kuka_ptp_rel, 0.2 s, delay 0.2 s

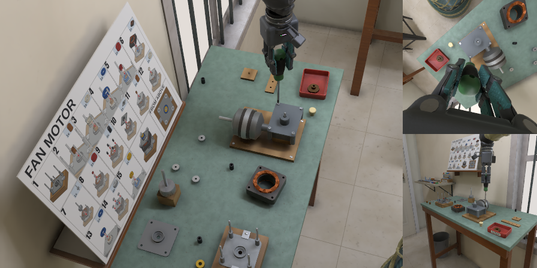R joints 97 47 86 112 -84 -90 117, 683 -163 250, -2 0 -100, 79 61 -2, 31. Torso joints 717. Camera 446 786 1278, 27 -53 -80, -93 -34 -9

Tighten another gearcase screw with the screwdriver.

PTP_REL {A1 -0.23, A2 -0.43, A3 0.47, A4 0.27, A5 -0.49, A6 -0.36, A7 -21.73}
GRIP(20.0)
